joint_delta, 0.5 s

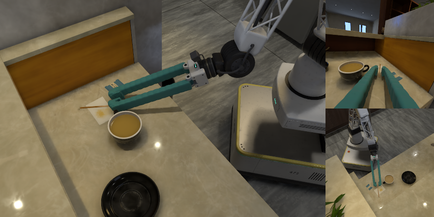R joints -42 22 136 -149 50 -12, 827 478 841, 89 28 -36, 29 -96 -1, 18. Torso joints 187. Camera 557 1057 1570, 12 -61 -78, -98 -19 0

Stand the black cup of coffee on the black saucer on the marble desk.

R490490495537491468509
